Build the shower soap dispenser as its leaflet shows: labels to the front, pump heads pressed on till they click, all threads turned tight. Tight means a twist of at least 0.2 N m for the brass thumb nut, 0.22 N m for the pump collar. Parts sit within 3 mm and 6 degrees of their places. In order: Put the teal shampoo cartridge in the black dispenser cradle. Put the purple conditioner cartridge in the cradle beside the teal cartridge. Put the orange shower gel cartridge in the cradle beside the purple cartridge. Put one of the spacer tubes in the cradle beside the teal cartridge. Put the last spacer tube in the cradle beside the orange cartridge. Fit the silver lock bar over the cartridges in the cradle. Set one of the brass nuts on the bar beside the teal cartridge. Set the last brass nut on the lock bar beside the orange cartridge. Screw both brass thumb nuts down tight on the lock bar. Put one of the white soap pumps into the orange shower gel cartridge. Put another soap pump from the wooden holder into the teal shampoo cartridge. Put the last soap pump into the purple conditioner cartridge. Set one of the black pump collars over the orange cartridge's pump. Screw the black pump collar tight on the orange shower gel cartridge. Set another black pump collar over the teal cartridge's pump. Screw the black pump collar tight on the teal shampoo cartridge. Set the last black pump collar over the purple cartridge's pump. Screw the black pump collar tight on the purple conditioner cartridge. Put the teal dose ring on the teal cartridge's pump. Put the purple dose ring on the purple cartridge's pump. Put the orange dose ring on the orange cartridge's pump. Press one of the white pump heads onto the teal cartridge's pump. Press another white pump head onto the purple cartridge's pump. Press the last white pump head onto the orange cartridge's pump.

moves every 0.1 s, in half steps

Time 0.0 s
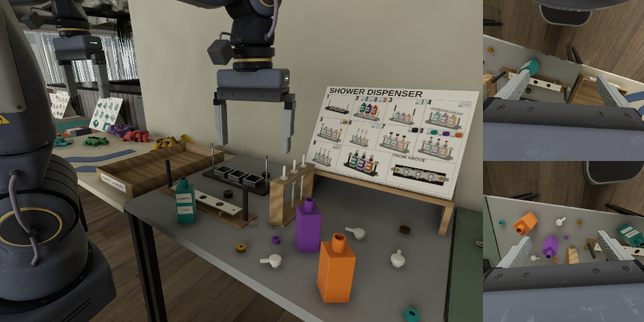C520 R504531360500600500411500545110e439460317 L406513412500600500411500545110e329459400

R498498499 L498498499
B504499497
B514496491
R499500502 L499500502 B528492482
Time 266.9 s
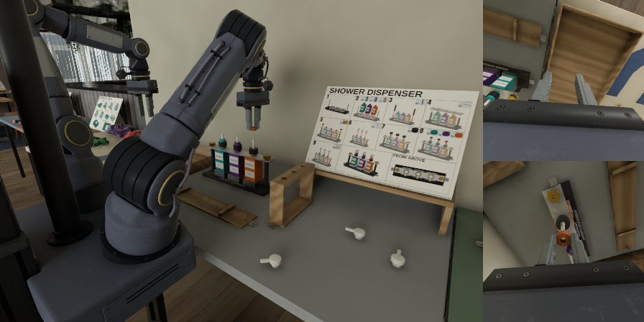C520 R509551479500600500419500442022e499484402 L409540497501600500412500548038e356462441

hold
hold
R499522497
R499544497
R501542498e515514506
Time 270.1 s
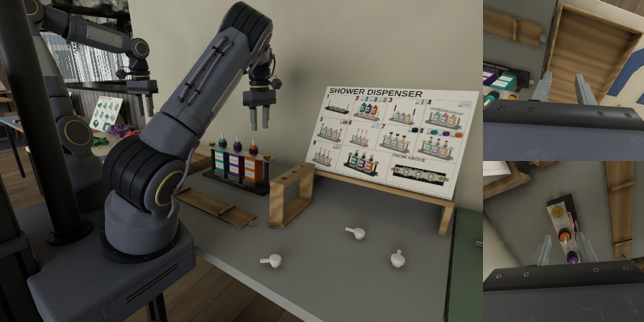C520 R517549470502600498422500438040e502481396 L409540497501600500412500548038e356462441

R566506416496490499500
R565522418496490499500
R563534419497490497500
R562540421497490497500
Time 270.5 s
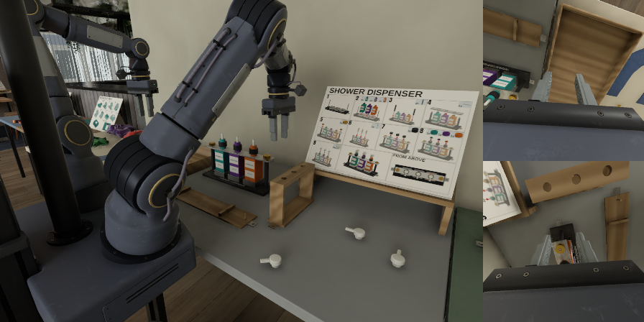C520 R531555453503600496427500432040e506478383 L409540497501600500412500548038e356462442

R562540421497490497500
R561540423495490496500
R562542421495490496500
R562542421497490497500
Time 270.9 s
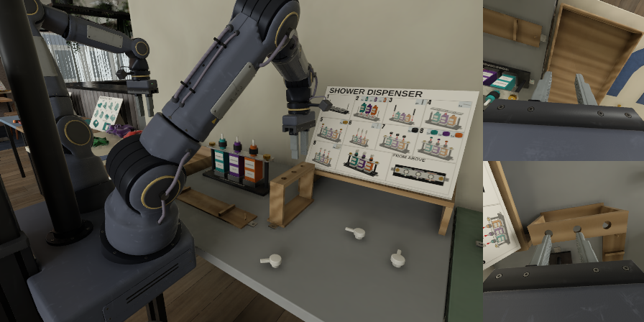C520 R545564436506600494432499427040e510478374 L409540497501600500412500548038e356462442

R562542421497490497500
R562542421498490495500
R561540423498490495500
R562540421497490497500e522516465
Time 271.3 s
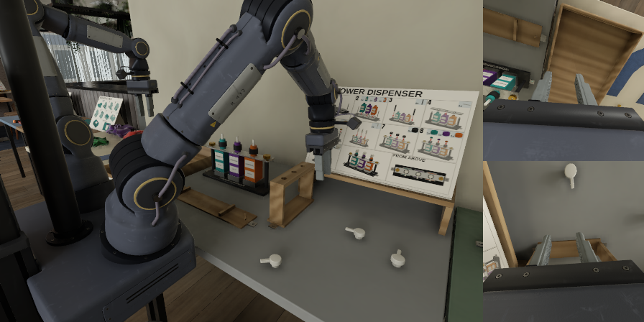C520 R557573421509599492437500422040e513479367 L409540497500600500412500548038e356462442

R561542425497492497500
R560544426498492495500
R558548426498490495500
R553550433500490496500
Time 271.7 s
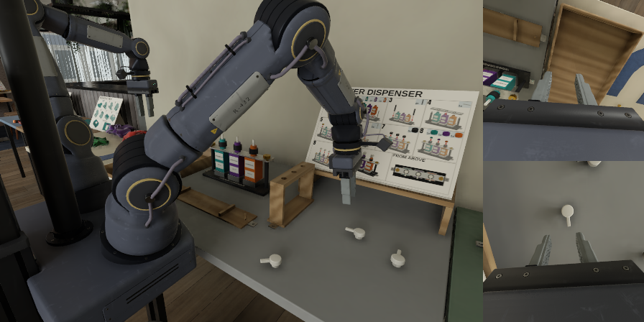C520 R570583405512599491443500418040e518484361 L409540497500600500412500548038e356462442

R541552447499492497500
R526548465499494497500
R512528485499496497500
hold
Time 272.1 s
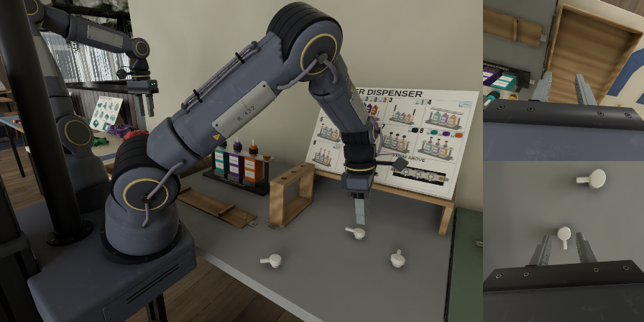C520 R577593397514599491447500415040e522489359 L409540497500600500412500548038e356462442

R498498499
hold
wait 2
R496496500
hold
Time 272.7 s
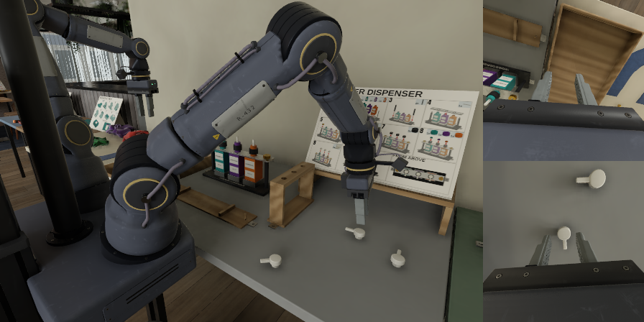C520 R577593397514599491447500415040e522488359 L409540497500600500412500548038e356462442

R497498501
hold
hold
hold
R498534499500502500500
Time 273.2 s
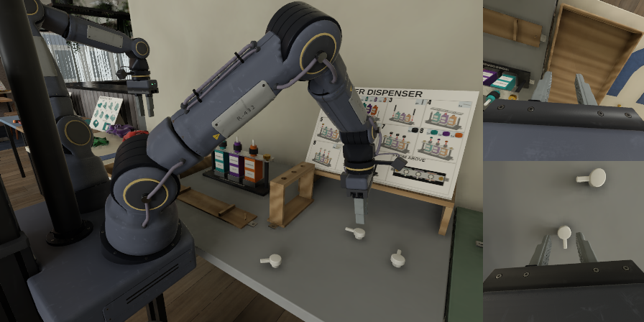C520 R577593397514599491447500415040e522488359 L409540497500600500412500548038e356462442

R496568499500506500500
R498566499
R500536500
R499516497
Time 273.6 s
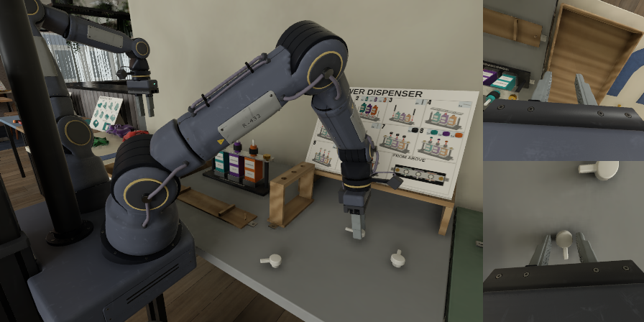C520 R577604397514599490445500417040e526495362 L409540497500600500412500548038e356462442

hold
hold
R498498499500500500475
hold
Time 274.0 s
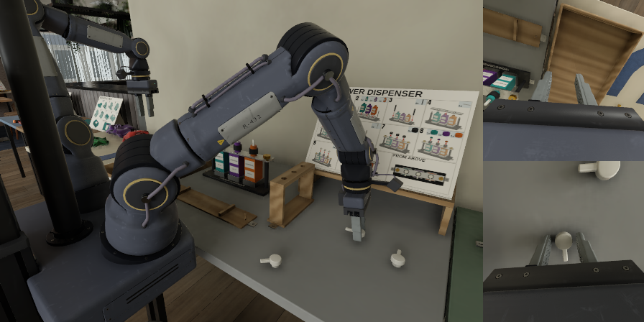C520 R577605397514599491445500417040e527495362 L409540497500600500412500548038e356462442

hold
hold
hold
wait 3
R497472501500498500500
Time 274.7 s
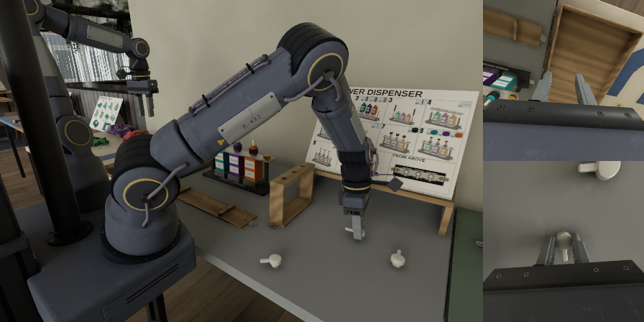C520 R577605397514599491445500417026e527495362 L409540497500600500412500548038e356462442

R495442502500494500500
R490416509501486498500
R482404519500478500500
R469402531500474500500
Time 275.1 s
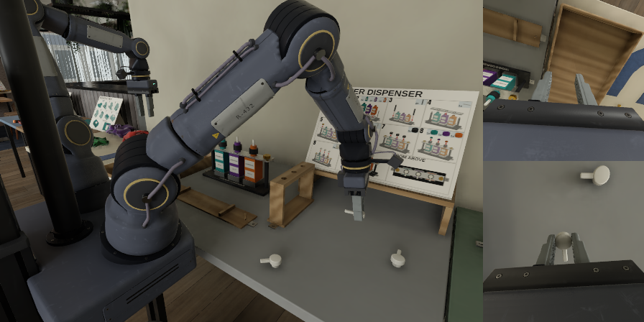C520 R575589399515598492454500411026e520486359 L409540497500600500412500548038e356462442

R458410544500472500500
R449424556500472500500
R441434565499472502500
R435448570499472502500
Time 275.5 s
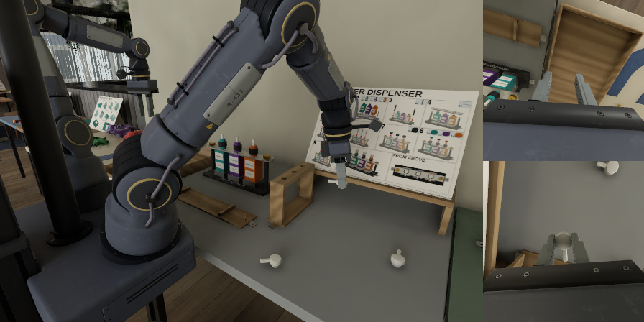C520 R566574409517598495471500404026e512478358 L409540497500600500412500548038e356462442

R429460576500472500500
R425468579500472500500
R428474577500472500500
R428478577500472500500
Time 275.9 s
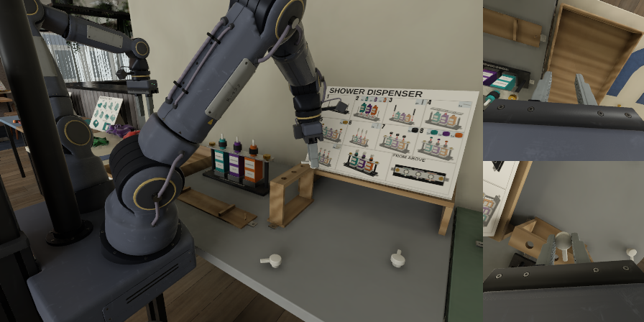C520 R549565428517598499495500400026e509475363 L409540497500600500412500548038e356462442

R425476579500472500500e501504532
R425476581502472501500
R427478579502472501500
R427478579500472500500
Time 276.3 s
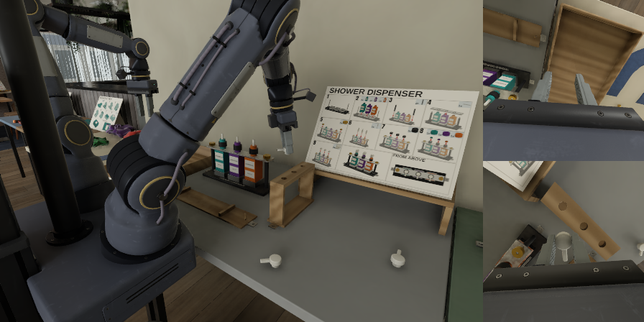C520 R533560446517598503516500401026e509476371 L409540497500600500412500548038e356462442

R425476581500472500500
R425476581500472500500
R425476579502472501500
R426478577502472501500
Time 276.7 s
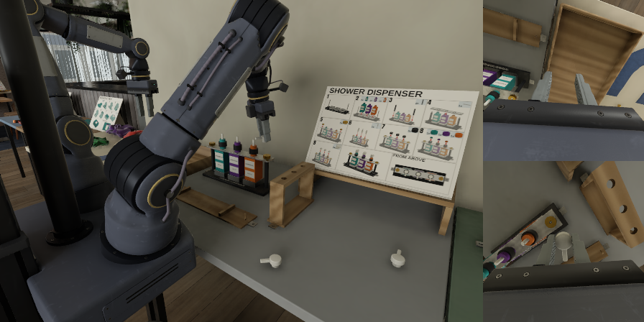C520 R517555464516599506537500407026e507479384 L409540497500600500412500548038e356462442

R425476579500472500500
R425476579500472500500
R427478579502472501500
R425478579502472501500
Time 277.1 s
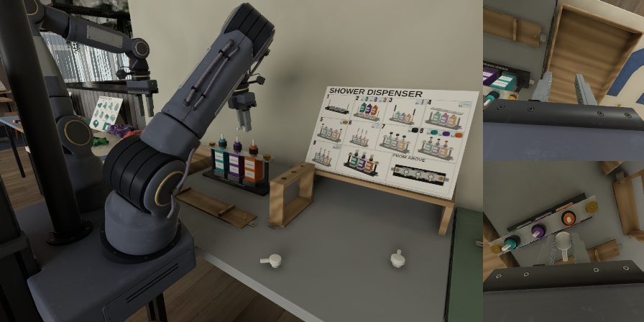C520 R501550481514599509556500417026e501483398 L409540497500600500412500548038e356462442

R425478579501472498500
R428484577501472498500
R429492576502474501500
R444508558502478501500
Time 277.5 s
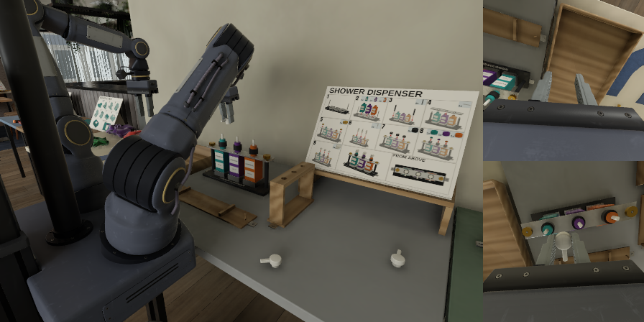C520 R485547499512599512572500430026e491490414 L409540497500600500412500548038e356462441

R459520540502482501500
R480516520502490501500
hold
hold
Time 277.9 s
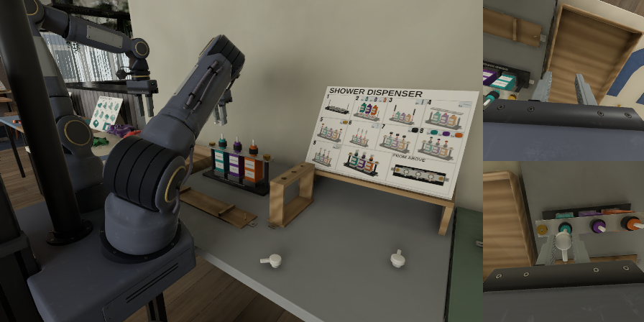C520 R479550505511599513577500436026e487493420 L409540497501600500412500548038e356462441

hold
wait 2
R501498496
R502498494
hold
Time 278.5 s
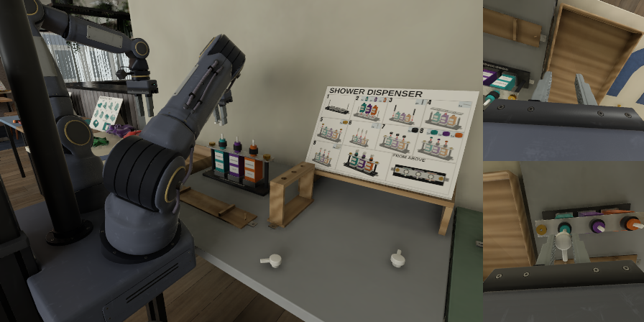C520 R479550504511599513577500436026e488493419 L409540497501600500412500548038e356462442

hold
hold
R500518496
R500536496e514516503
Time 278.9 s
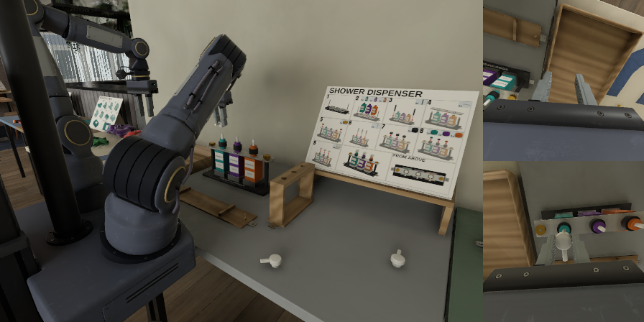C520 R479553504511599513577500436026e488493419 L409540497501600500412500548038e356462442

R501536496
R501526498
R501518498
R499514497
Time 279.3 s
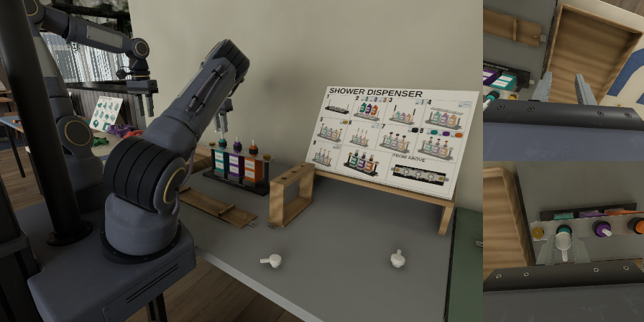C520 R479559504511599513577500436026e490496420 L409540497501600500412500548038e356462441

R500508496
hold
hold
R499510497
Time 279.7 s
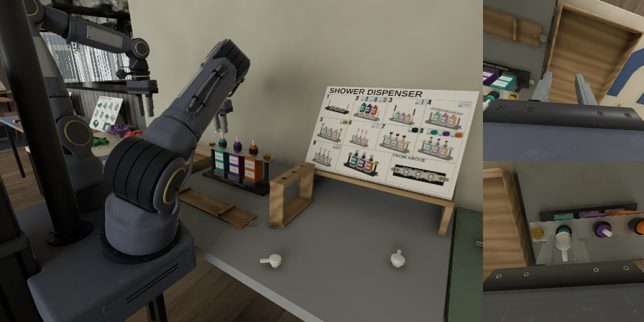C520 R479559504511598514577500436026e490496420 L409540497501600500412500548038e356462441

R499518497
R499522497
R499524497
hold
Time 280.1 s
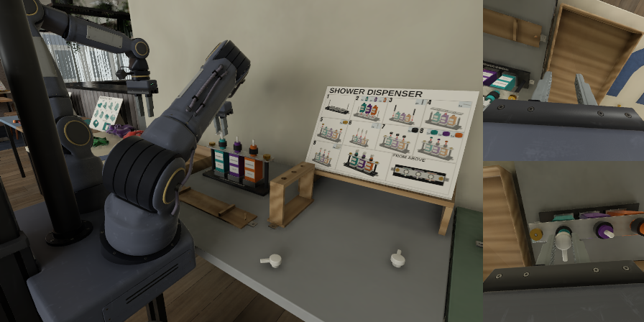C520 R479561504511598514577501436026e491496420 L409540497501600500412500548038e356462442

hold
R500504496
R500496496
R500494496
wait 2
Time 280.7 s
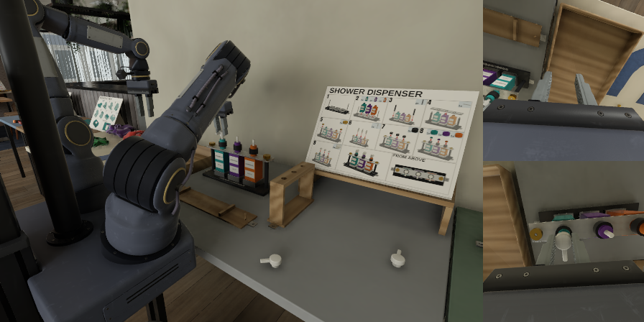C520 R480561504511599513577500436026e491496420 L409540497501600500412500548038e356462441

hold
R499496497500500500515
R499498497
hold
hold
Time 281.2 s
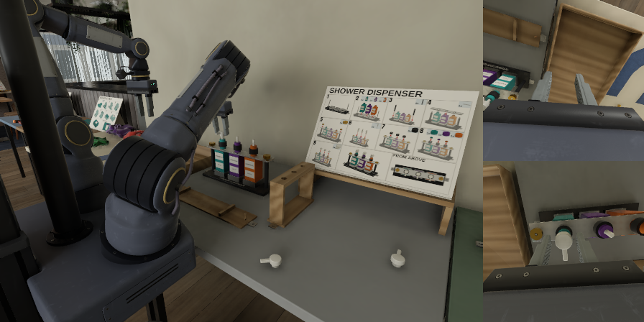C520 R479561504511599513577500436041e490496420 L409540497501600500412500548038e356462441

hold
R501500496
hold
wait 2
R500466496500502500500
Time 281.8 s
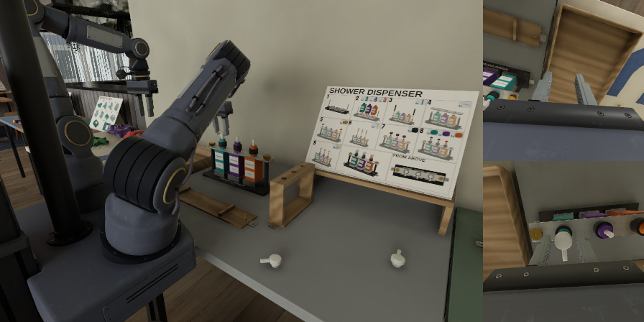C520 R480561504511599513577500436041e491496420 L409540497501600500412500548038e356462441

R502434488499506502500
R510422463499514504500
R518432434497522503500
R525460411494526504500
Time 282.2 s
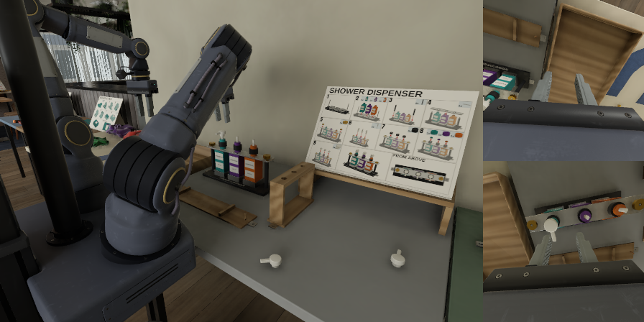C520 R482545495510599510569501427041e491489413 L409540497501600500412500548038e356462441

R530490398493526506500
R533514391495526507500
R530526394495528507500
R529532395495528507500
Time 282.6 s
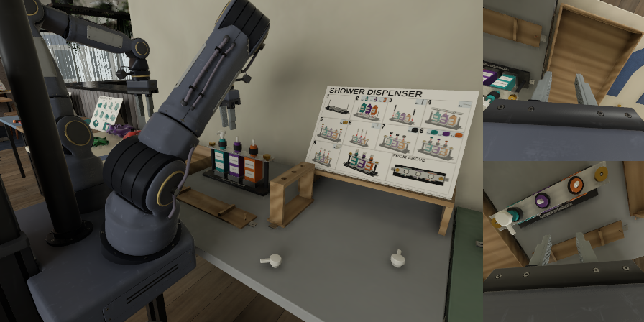C520 R489549472507600505552501415041e500479395 L409540497501600500412500548038e356462441

R528534397495526507500
R527536399495526507500e520480424
R528536397495526507500e516482425
R527534399495526507500
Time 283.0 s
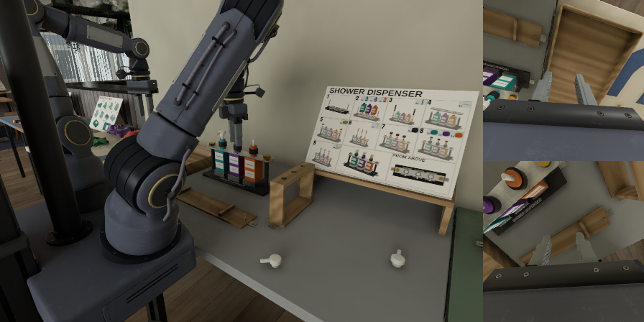C520 R495557450503600502534501406041e504474377 L409540497501600500412500548038e356462442

R526536397497528507500
R526536397497528507500
R527536399497526507500
R527536401498526506500
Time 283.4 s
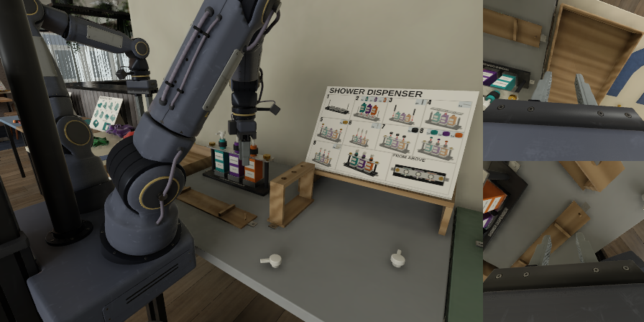C520 R501565428497600500514500401041e501470361 L409540497500600500412500548038e356462442

R527536399500528506500
R527534401499526508500
R527534401499526508500
R527536401500526506500
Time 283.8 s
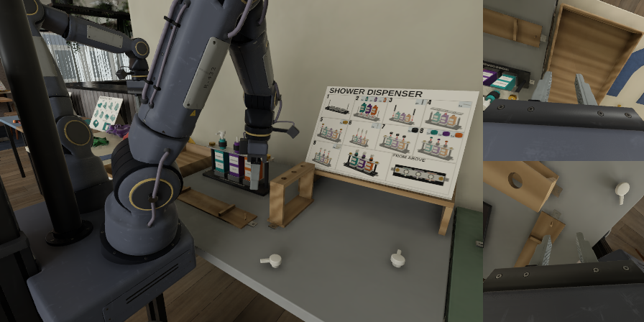C520 R507573406492600501493501400041e495466348 L409540497500600500412500548038e356462442

R527536401500526506500
R527536401500526506500
R527538401500526506500
R525542405502526507500
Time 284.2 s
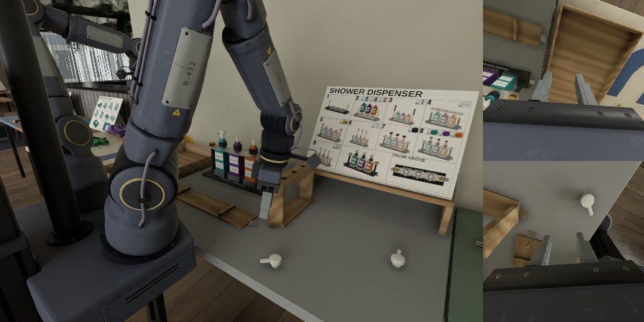C520 R513582385487599504474500403041e490465342 L409540497500600500412500548038e356462442

R525546411502526507500
R517550432500522504500
R510546457501516503500
R503528480499510502500
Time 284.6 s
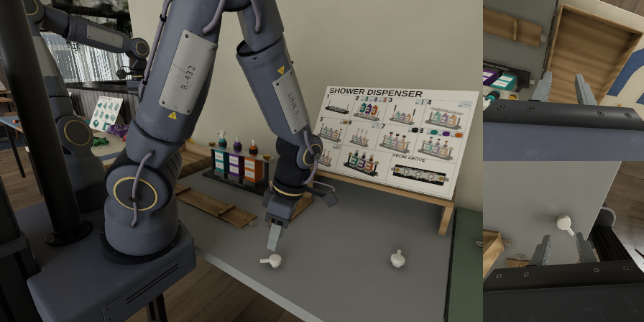C520 R517592373484598507460500409041e495468340 L409540497500600500412500548038e356462442

hold
R500498500
hold
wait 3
R497498501
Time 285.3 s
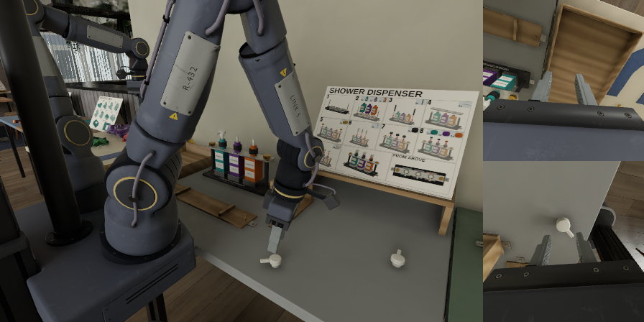C520 R517592373484598507459500409041e496468340 L409540497500600500412500548038e357462442

hold
hold
hold
R496536499500498500500
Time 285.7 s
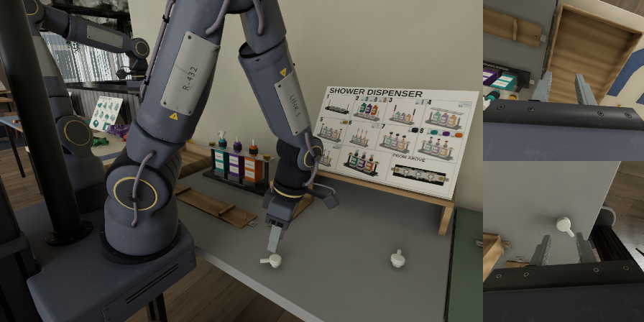C520 R517593373484598507459500409041e496468340 L409540497500600500412500548038e357462442

R496570499500496500500
R498562499
R499538497
R496518499501500498500
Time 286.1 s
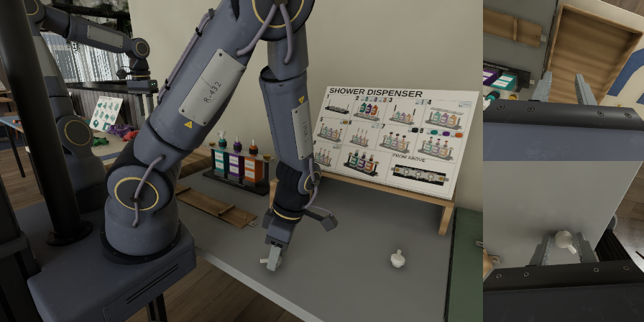C520 R516605373483598506461499408041e508476343 L409540497500600500412500548038e356462442

R498504499
hold
R498498499500500500475
R498498499
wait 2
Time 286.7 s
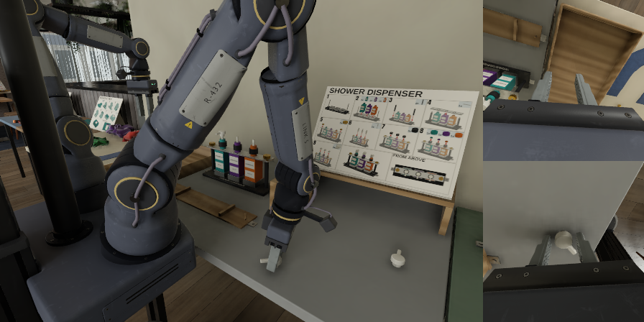C520 R516605373484598507461500408035e508476343 L409540497500600500412500548038e356462442

hold
hold
hold
hold
R497476507500498500500
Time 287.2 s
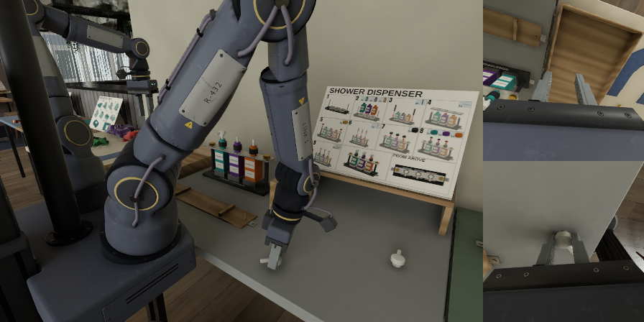C520 R516605373484598507461500408026e508476343 L409540497500600500412500548038e356462442

R495452519500496500500
R488440549500490500500
R482442576500484500500
R482446594500482500500
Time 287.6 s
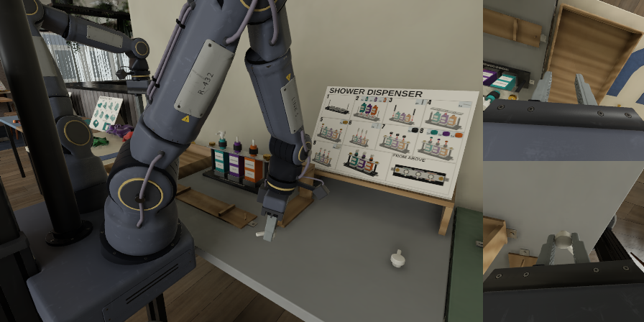C520 R514593386484599505469499405026e501470344 L409540497500600500412500548038e356462442

R480454597502482501500
R479458601502482501500
R479458601500482500500
R479458601500482500500
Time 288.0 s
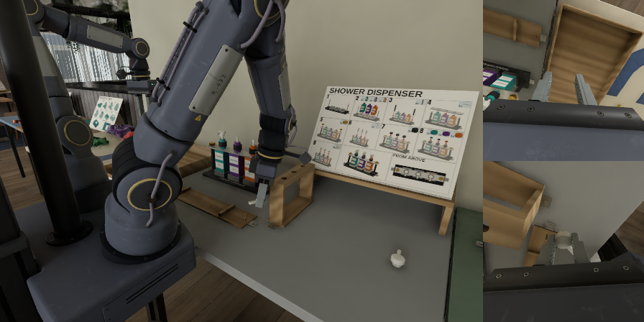C520 R510583408483599502483499402026e502470352 L409540497500600500412500548038e357462442

R479460601502482501500
R480460599502480501500
R480460597502480501500
R480460599500482500500
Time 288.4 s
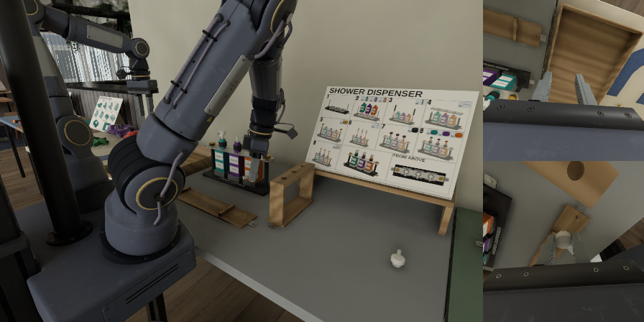C520 R505575430482598500497500400026e507473363 L409540497500600500412500548038e356462442

R480460599500482500500
R481460602500482500500
R481460600502482501500
R479460601503482499500
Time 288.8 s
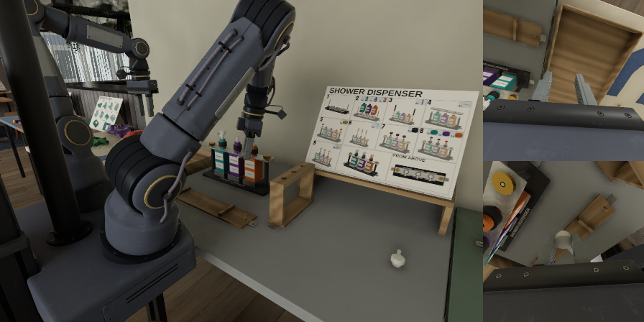C520 R501566452482598498511500401026e509479379 L409540497500600500412500548038e356462442

R479460601503482499500
R479458601500482500500
R481458600500482500500
R481460600503482499500
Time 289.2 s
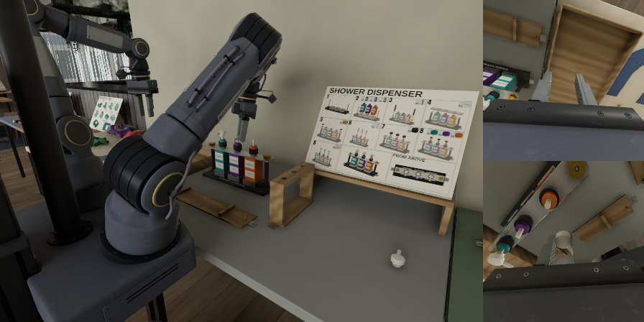C520 R497557475483598495525499403026e506486397 L409540497500600500412500548038e356462442

R480460597503482499500
R484468582500484500500
R487476562500488500500
R494486532
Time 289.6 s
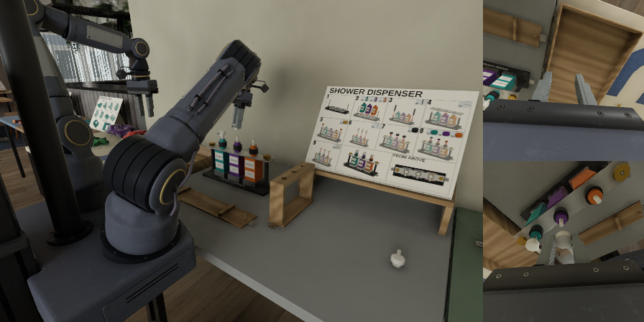C520 R494551491483598493535499406026e497497416 L409540497500600500412500548038e356462441

hold
R503496497
hold
hold
R499500497
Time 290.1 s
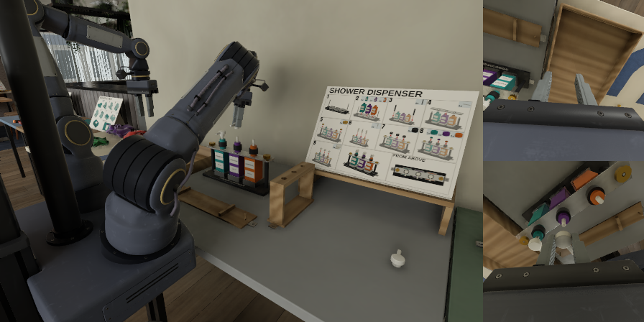C520 R494550492484598493535500406026e496497418 L409540497501600500412500548038e356462441

hold
R500508496
R500526496500498500500
R500534496
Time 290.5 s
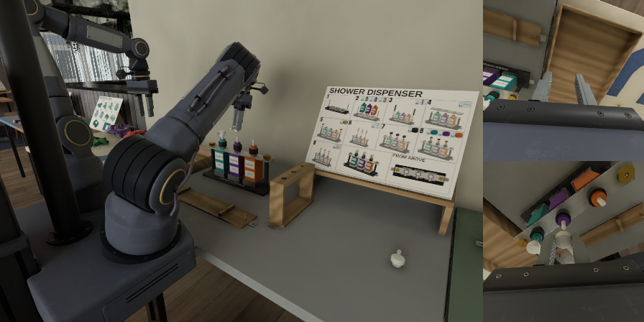C520 R494554492484598493535499407026e497498417 L409540497501600500412500548038e356462441

R499530497
R501522498
R501518496
R500512496
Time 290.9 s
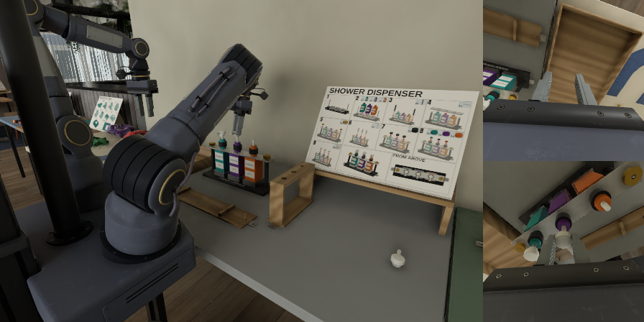C520 R494558492484598494536500407026e498499417 L409540497501600500412500548038e356462441

hold
hold
R501506496
R502502494
hold
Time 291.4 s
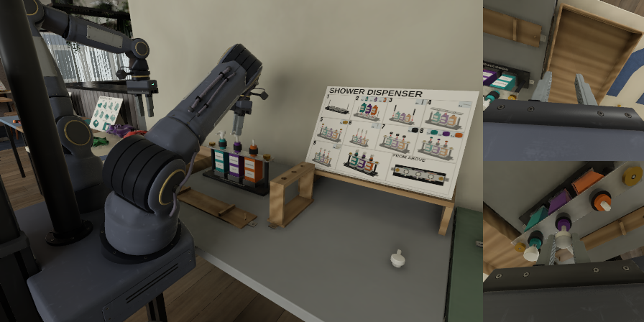C520 R494558492484598494536500407026e498499417 L409540497501600500412500548038e356462442

hold
R499504497
R499506497
R499506497
